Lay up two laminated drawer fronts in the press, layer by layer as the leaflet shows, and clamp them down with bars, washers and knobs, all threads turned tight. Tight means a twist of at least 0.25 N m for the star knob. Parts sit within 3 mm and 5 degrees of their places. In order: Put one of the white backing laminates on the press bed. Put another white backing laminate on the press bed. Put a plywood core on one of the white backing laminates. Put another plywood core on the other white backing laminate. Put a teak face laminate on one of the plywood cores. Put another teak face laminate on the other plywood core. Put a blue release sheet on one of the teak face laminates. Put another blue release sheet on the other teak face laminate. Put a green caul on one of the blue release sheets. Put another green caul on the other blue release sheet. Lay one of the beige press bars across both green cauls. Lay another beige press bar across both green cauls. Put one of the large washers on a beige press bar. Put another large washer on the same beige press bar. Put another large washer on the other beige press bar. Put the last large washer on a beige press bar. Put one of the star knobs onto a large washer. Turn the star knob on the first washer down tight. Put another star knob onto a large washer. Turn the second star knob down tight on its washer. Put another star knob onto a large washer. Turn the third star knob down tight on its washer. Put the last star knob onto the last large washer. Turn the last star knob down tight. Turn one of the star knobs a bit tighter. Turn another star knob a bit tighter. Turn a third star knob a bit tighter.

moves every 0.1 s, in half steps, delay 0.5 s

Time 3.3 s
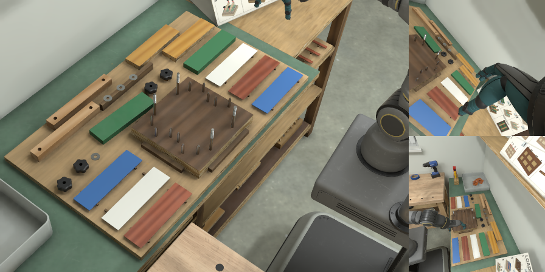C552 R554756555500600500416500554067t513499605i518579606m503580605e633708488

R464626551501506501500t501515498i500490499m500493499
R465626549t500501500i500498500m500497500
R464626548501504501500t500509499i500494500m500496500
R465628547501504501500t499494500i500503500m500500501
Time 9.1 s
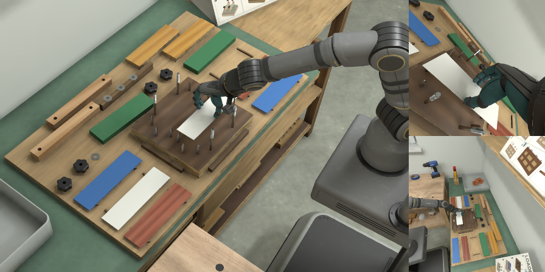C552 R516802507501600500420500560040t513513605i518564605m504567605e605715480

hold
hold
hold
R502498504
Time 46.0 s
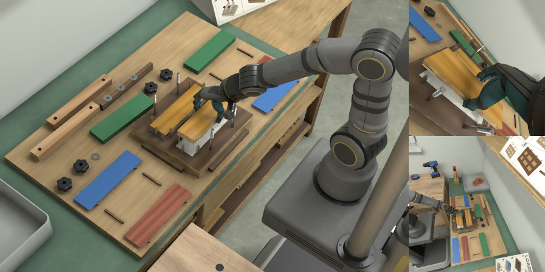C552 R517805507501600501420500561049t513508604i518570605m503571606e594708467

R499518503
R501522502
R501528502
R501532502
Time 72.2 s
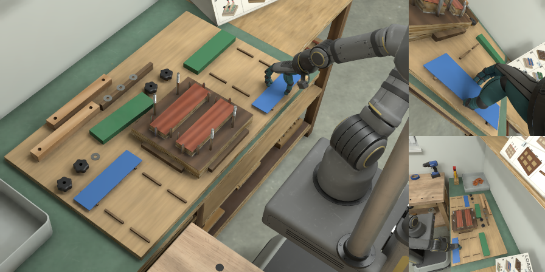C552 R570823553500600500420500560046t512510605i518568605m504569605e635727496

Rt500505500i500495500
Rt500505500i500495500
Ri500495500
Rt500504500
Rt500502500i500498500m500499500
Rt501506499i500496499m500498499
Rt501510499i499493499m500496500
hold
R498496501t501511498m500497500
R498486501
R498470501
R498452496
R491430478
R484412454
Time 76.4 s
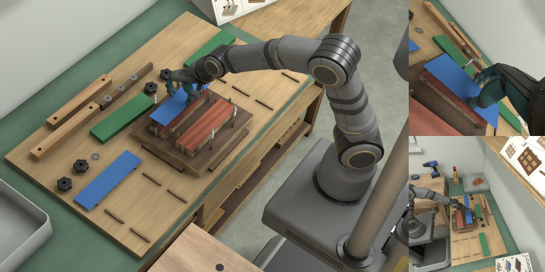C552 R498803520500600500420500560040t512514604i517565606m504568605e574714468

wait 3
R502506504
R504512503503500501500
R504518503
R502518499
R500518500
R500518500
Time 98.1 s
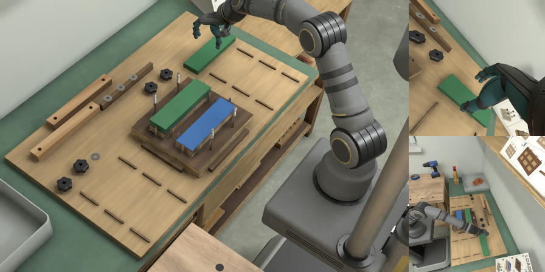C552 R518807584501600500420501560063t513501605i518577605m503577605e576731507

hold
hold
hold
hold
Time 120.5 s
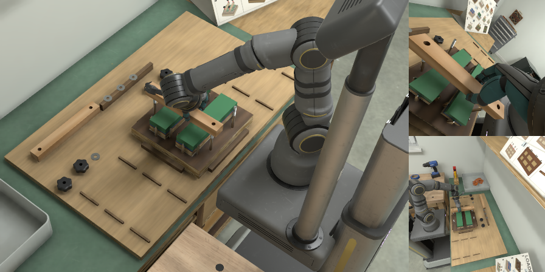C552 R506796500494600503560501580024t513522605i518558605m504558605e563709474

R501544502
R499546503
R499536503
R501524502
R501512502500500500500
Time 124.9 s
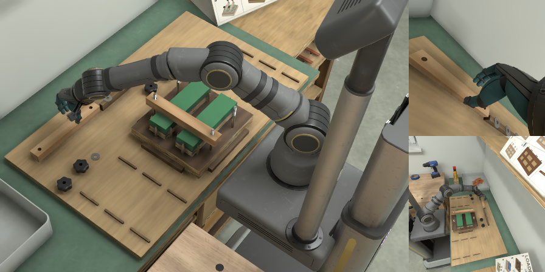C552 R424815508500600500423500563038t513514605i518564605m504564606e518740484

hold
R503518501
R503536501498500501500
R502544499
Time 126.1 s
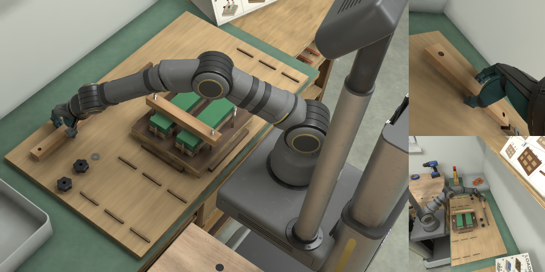C552 R422825506500600500421500561038t513514605i518564605m504564606e515744483

Ri500495500m500494500
Rt500506499i500495500m500499499
Rt500501499i500495500
Rt500505499i500499500m500497499
Rt500509498i500496499m500496499
Rt501513497i500495498m500495499
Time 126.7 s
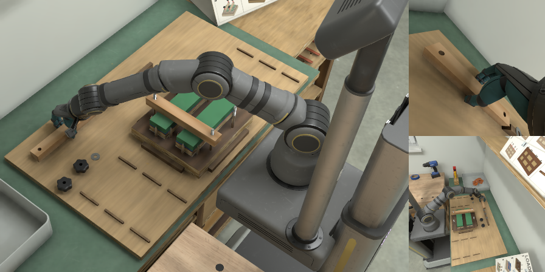C552 R422825506500600500421500561029t513519605i518560605m503560606e515744483

R501484502i500494498
R501458502
R503424501
R506394499501502502500i499494499
R520380490500508500500
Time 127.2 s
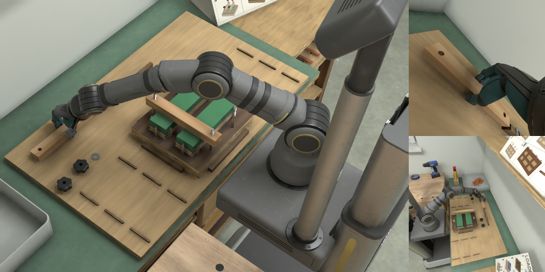C552 R422825506500600500421500561026t513520604i518559605m503559605e515744483

R541380479500516500500
R565390465500526500500e561422474
R584404458500534500500e571420467
R598414455500540500500e576426464
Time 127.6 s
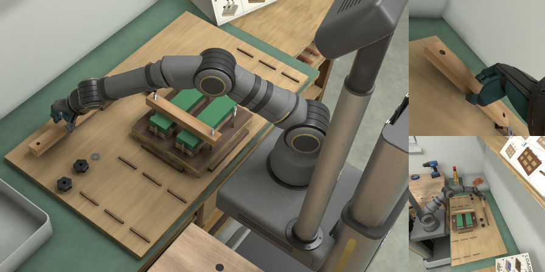C552 R422815506500600500421500561025t513521604i518559605m503559605e518740484

R604420457499544498500e580434462
R609428463499546498500
R610440469499548498500
R610456478499548498500
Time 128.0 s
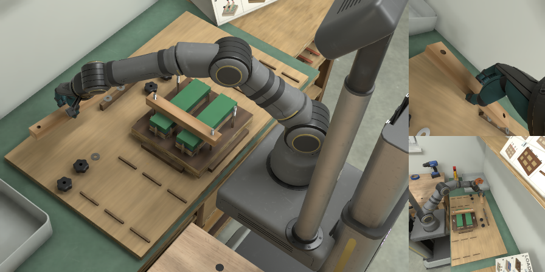C552 R431797502499600500429499570025t513521604i517559605m503559605e527727480

R609472486499550498500
R606482494499550498500
R604488502499550498500
R603490509499548498500t500510498m501495499
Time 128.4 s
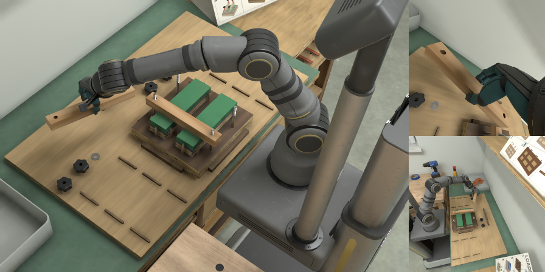C552 R450784494499600500451499587025t513521604i517559605m503559605e540717474

R601492519499548498500
R600492526499548498500
R598494536499550498500
R598494543499550498500
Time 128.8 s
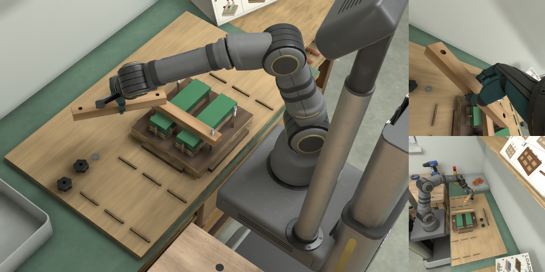C552 R465781493499600500473500596025t513521604i517559605m503559605e551712473

R595494551499550498500
R592496559500550500500
R590498569500550500500
R590500576500548500500
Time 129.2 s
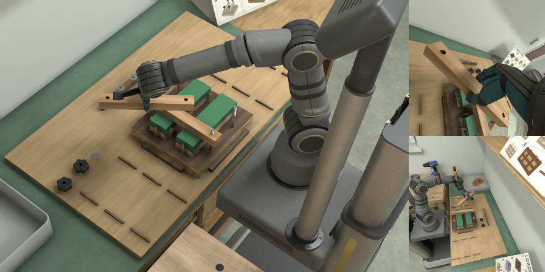C552 R481780496499600499500501600026t513521604i517559605m504559605e560709473

R587500584499548498500
R584510588499546498500
R579526590499544498500
R563546576500536500500
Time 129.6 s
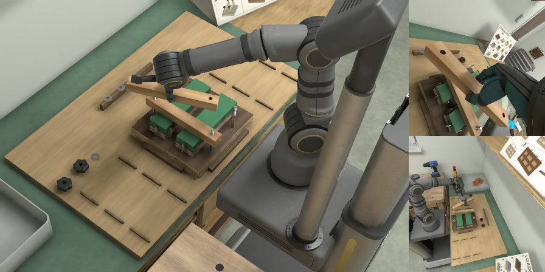C552 R497779505498600500527501596026t513521604i517559605m504559605e568708475

R538564548
R515562521502510499500
R504546507
R501524502
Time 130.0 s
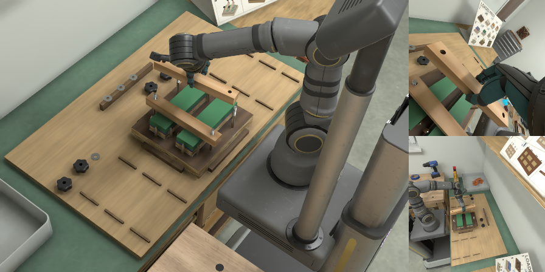C552 R511781518498600499552502586026t513521604i517559605m504559605e572708476

hold
hold
hold
R499504498498500496500m500495498
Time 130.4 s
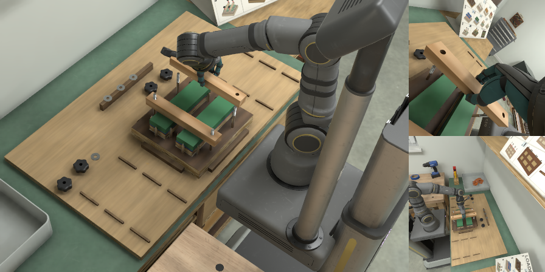C552 R515791524499600500560501580026t513521604i517559605m504559605e568708477

R497506499499498494500
R497506499
R497504499500498496500
hold
hold
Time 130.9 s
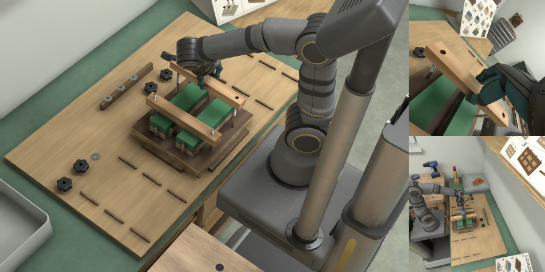C552 R515792524499600500560501580025t513521604i517559605m504559605e567708477

hold
R501502502501498502500
R501506502504498503500
R501510502
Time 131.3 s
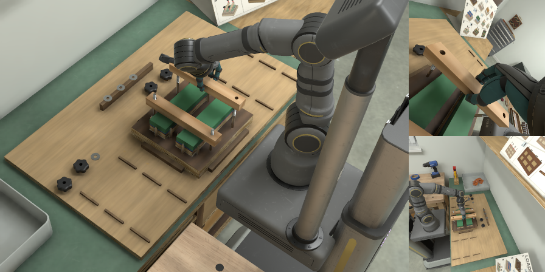C552 R515793524502600500559499581025t513520604i517559605m504559605e565709477

R501512502
R501512502
R501512502
hold
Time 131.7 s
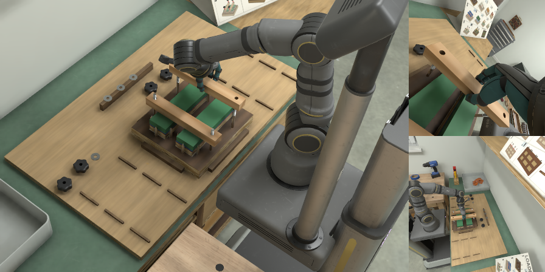C552 R515793524502600500558499581025t513520604i517559605m504559605e566709477

hold
hold
hold
R501516502t500518495i500489497m500492497
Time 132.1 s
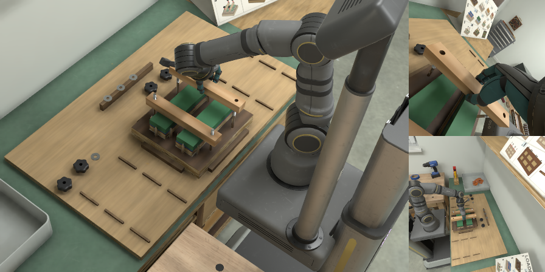C552 R515795524501600501558498581025t513520604i517559605m504559605e565709477

R501532502t502527490i500483494m500489495
R501546502t502529489i500482494
R500546500m500489496
R500536500
R498524501
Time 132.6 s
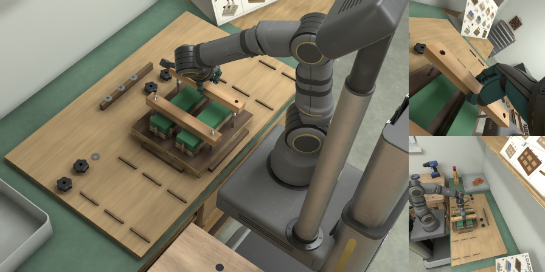C552 R515796524501600501558498581025t513521604i517558605m504558605e564709477

hold
hold
R501500502
R501500502
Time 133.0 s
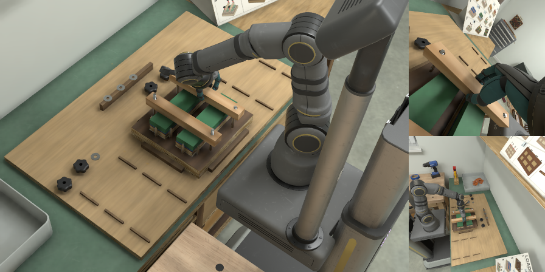C552 R515804524501600501558498581024t513521604i518558605m503558605e560710478

hold
hold
Rt501515496i499491498m500494498
R500498500t500501500i500499500m500499500
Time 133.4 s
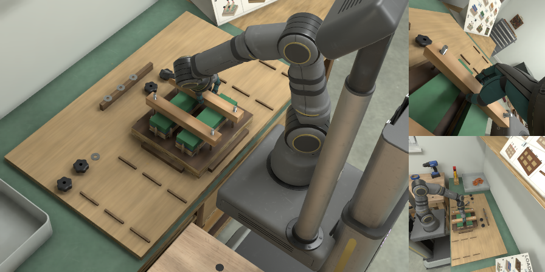C552 R515805524501600501558498581024t513521604i518558605m503558605e559710478

R500496500t500499500i500501500m500501500
R500494500t500499500i500502500m500502500
R501482502t500499500i500502500m500502500
R499470503t500498500i500503500m500503500
R499458503t500492499i500506500m500506500
R501456502t500494499i500505500m500504500
R501466502t500496500i500503500m500503500
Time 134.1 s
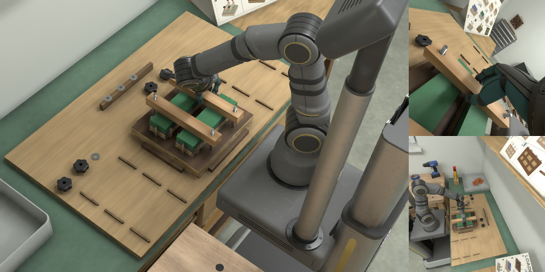C552 R515805524501600501558498581028t513519605i518560605m503560605e559710478

hold
hold
Rt500501500
hold
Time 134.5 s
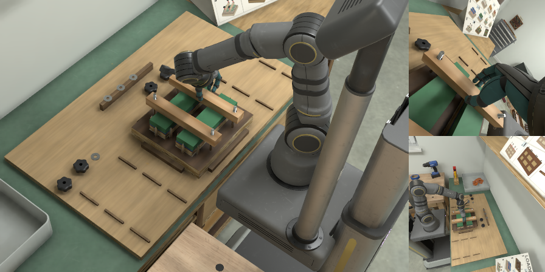C552 R515798524501600501558498581040t513513604i518565605m503565605e563709478

hold
Rt500499500i499501500
Rt500495501i499507501m500492497
Rt500486501i497515501m501479483
Rt500480499i496518499m502473467
Rt500482498i496516498m502480463
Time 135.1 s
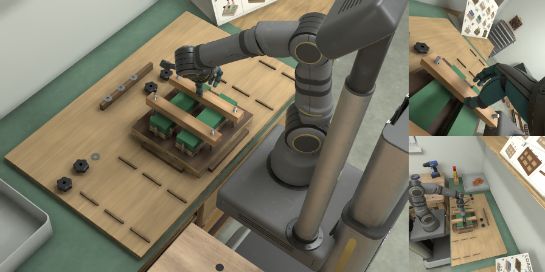C552 R515797524501600501558498581040t513513604i518566605m503565605e564709477

Ri497510498
hold
Rm500500496
hold
R488498495500492500500t500508500i500495501
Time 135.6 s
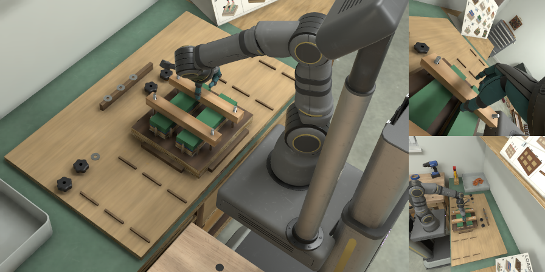C552 R515797524501600501558498581054t513495605i514584605m505538575e564709477

R467494483498480501500t500511497i500490496
R446492473498466501500t500512493i500488491
R432490467498458501500t500512488i500491489
R427492465500454500500t500512489i500491488
R425492462500454500500t501512493i501490494
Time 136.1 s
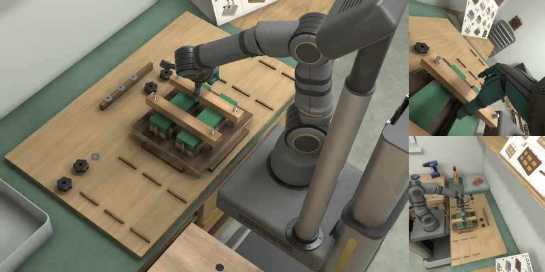C552 R515797524501600501558498581059t513490603i513587604m505537563e564709477

R425492462500454500500t500502500i500498500
R425492462498454501500t500509498i501490497m500500498
R426492463498452501500t500502499i500497499m500499500
R426492463499452503500t501509496i502489495m500500498
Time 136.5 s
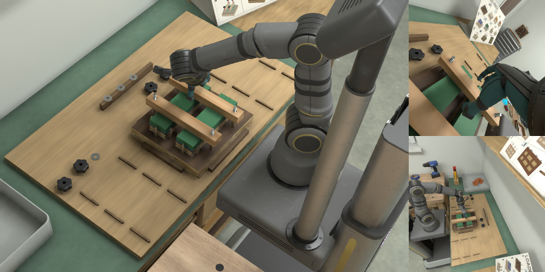C552 R507796520501600501543499590036t513506596i513573596m505537563e562709477

R426498463500452500500t500498499i500501500m500500501
R425506462498454501500t500499500i500498500
R426520463500454500500i499505502
R426532463498454501500
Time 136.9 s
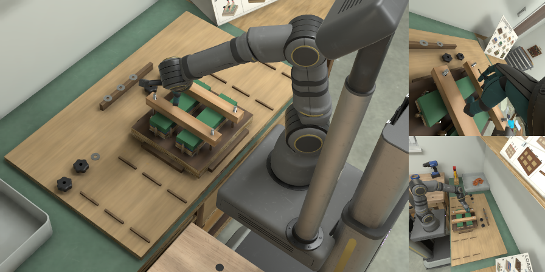C552 R494795513501600501518499598022t513515592i513563592m505537562e559710476

R426542463499454503500
R426548463499452503500i500501500
R427552463498452501500
R427552461500452500500
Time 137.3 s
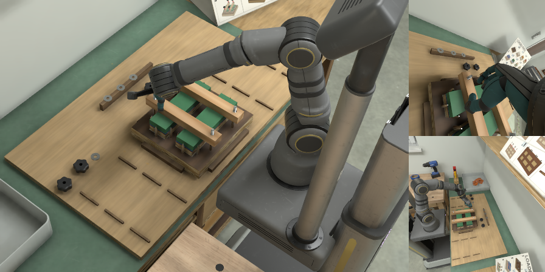C552 R482795507501600501491499600019t514516590i514560591m505537562e555711475

R426552463498454501500
R426552463498454501500
R426552463498454501500
R426552463499452503500
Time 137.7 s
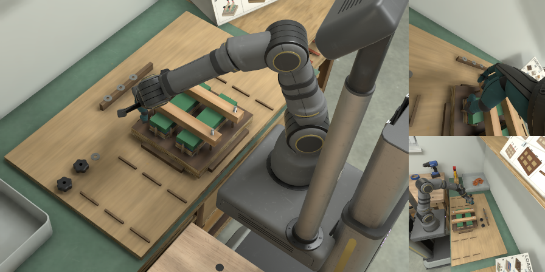C552 R470801501500600501465499594021t513516590i514563592m505537563e547713475

R431550465499456503500
R440548470499460503500
R455540478500470500500
R471528488
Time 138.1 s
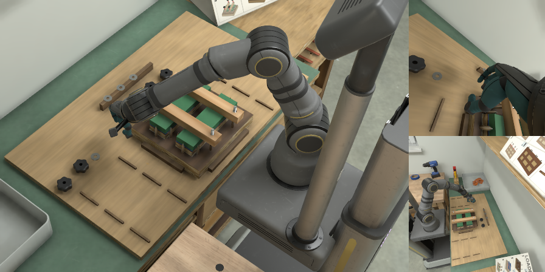C552 R458810494501600500442500581021t513516590i514563592m505537563e538718475

R485516496498490501500
hold
hold
hold
